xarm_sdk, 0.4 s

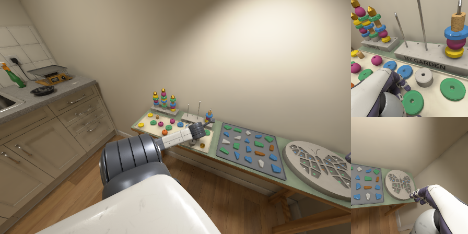R 477 30 424, 0 0 -100, 100 0 0, 96, tips 15 -12 123, 21 106 124, 4 106 125, -13 107 122, -28 104 102. L 441 477 19, 33 -1 -94, -2 -100 0, 34, tips 15 -13 125, 15 -80 126, 7 -43 74, -10 -40 66, -22 -39 59. Base. Head 63 40. Camera 89 75 609, 35 68 -64, 89 -46 0
right.set_servo_cartesian([476.9, 30.4, 423.7, -180.0, 0.0, 90.0])
right.set_gripper_position(850)
right.move_thumb(14.9, -12.0, 123.1)
right.move_index(21.1, 105.6, 124.2)
right.move_middle(3.9, 106.3, 125.3)
right.move_ring(-12.5, 106.7, 121.6)
right.move_little(-28.1, 104.4, 102.2)
left.set_servo_cartesian([441.4, 477.3, 19.4, 179.9, -19.4, -1.1])
left.set_gripper_position(300)
left.move_thumb(15.1, -13.0, 124.9)
left.move_index(14.7, -80.3, 125.7)
left.move_middle(6.5, -43.5, 73.9)
left.move_ring(-9.8, -39.8, 65.8)
left.move_little(-21.5, -38.9, 59.4)
base.move(0.0, 0.0, 0.0)
head.move(62.7, 39.8)

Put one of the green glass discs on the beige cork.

right.set_servo_cartesian([477.2, 30.8, 423.5, -180.0, 0.0, 90.0])
left.set_servo_cartesian([441.6, 477.7, 19.0, 179.9, -19.4, -1.1])
left.set_gripper_position(114)
left.move_thumb(15.2, -19.7, 124.8)
left.move_index(14.7, -70.2, 125.8)
left.move_middle(6.5, -43.5, 74.0)
left.move_ring(-9.8, -39.9, 65.9)
left.move_little(-21.4, -38.9, 59.5)
base.move(-0.1, -0.2, 0.0)
head.move(62.6, 39.7)
